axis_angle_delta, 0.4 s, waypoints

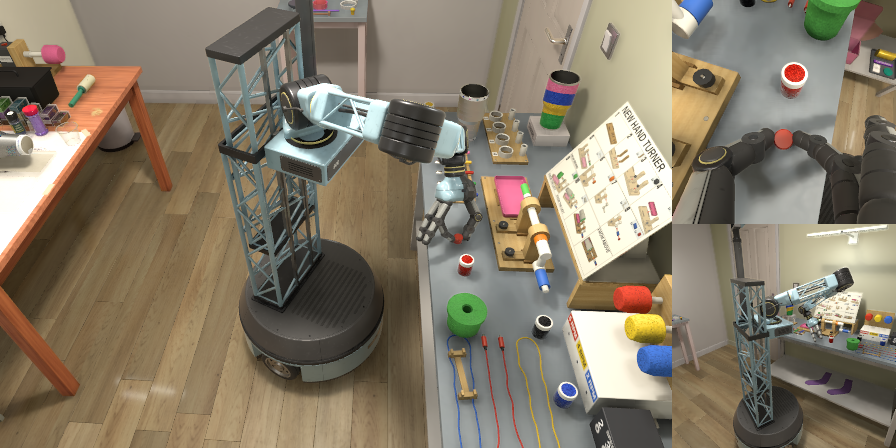R 550 4 50, 33 -47 -82, -78 -63 4, 21, tips 0 -24 175, 30 110 169, 0 20 177, -30 108 170. Base. Camera 743 -1064 1132, -35 62 -70, 88 47 -3

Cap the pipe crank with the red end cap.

position: 3.3 -2.1 3.8; rotation: 0.92 0.39 -0.03 16.4; gripper: 0.5; thumb: 0.0 2.1 -0.8; index: 0.0 -0.8 0.5; middle: 0.0 -3.1 -1.5; ring: 0.0 -0.8 0.4
base: 0.0 0.0 0.0
